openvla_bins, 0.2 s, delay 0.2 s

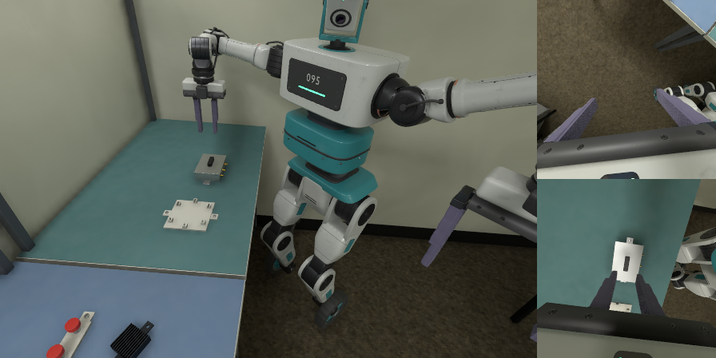R -213 -178 947, -6 81 59, 100 7 0, 40. L 295 154 375, -6 81 59, -64 -48 60, 128. Base. Camera 608, 6 -81 -59

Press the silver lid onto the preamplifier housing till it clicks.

done
